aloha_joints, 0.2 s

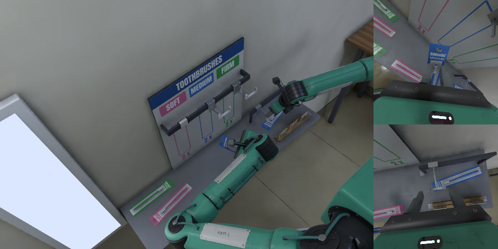R joints 65 48 -87 109 -134 71 68, 601 -221 137, 41 0 -91, 1 -100 0, 66. L joints 58 31 -81 122 19 -93 -62, 554 68 212, 69 -1 -72, 40 -83 39, 21. Torso joints 753. Base. Camera 96 508 1217, 53 -29 -80, -61 -78 -13
[1.014, 0.537, -1.421, 2.129, 0.326, -1.620, -1.089, 0.20, 1.131, 0.837, -1.513, 1.904, -2.335, 1.235, 1.178, 0.60, 0.753, 0.000, 0.000, 0.000]

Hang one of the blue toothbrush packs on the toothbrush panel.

[1.052, 0.527, -1.491, 2.161, 0.218, -1.671, -1.137, 0.17, 1.131, 0.837, -1.513, 1.904, -2.335, 1.235, 1.178, 0.60, 0.753, 0.000, 0.000, 0.000]
